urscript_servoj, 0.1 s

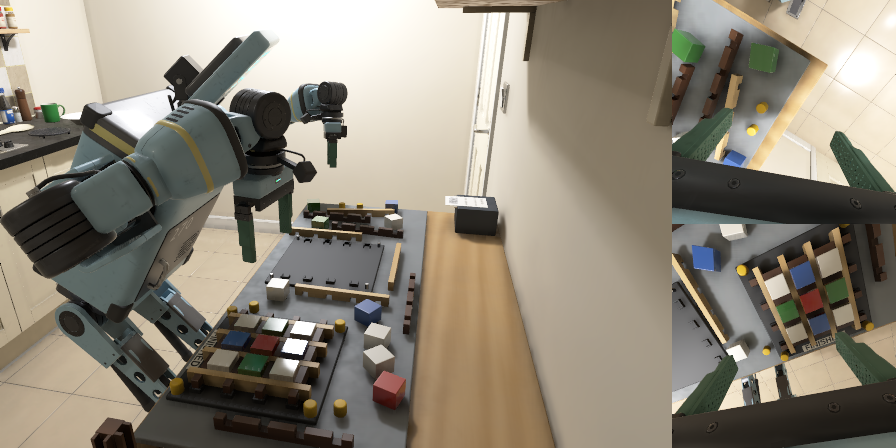R joints 151 59 -89 112 -65 108 -114, 426 -298 1073, 0 0 -100, -17 -99 0, 110. L joints 80 89 -23 118 111 -105 51, 369 424 1004, 3 -19 -98, -29 94 -19, 110. Torso joints 343. Base. Camera 691 -970 1406, -20 90 -39, 98 22 0
servoj([2.6415, 1.0358, -1.5592, 1.9468, -1.1378, 1.8893, -1.9847]) # right
rq_move(0) # right
servoj([1.4031, 1.5520, -0.4087, 2.0610, 1.9371, -1.8360, 0.8892]) # left
rq_move(0) # left
set_torso([0.343])
set_base([0.000, 0.000, 0.0000])

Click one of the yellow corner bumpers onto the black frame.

servoj([2.6416, 1.0370, -1.5649, 1.9477, -1.1391, 1.8852, -1.9868]) # right
servoj([1.6788, 1.4709, -0.6952, 2.0623, 1.8888, -1.8647, 0.8909]) # left
set_torso([0.344])
